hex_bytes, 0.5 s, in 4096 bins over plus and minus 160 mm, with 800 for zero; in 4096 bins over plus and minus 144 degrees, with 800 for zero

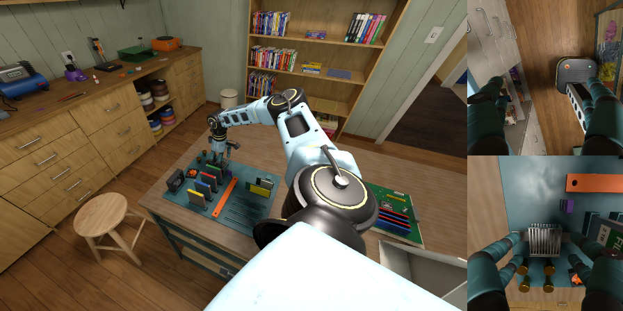R -57 591 579, 0 100 0, -39 0 -92, 68, tips 19 -42 131, 19 42 131, -19 43 131, -19 -42 131. L -408 429 -233, 0 100 0, 58 0 82, 112, tips 19 66 131, 19 -66 131, -19 -66 131, -19 66 131. Base. Head -55 44. Camera 660, 0 70 72, 100 0 0

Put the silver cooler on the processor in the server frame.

7E880495F8067FE81C63A800800800800800800800800800800800800800800800800800800000800800800800800800800800800800800800800800800800800
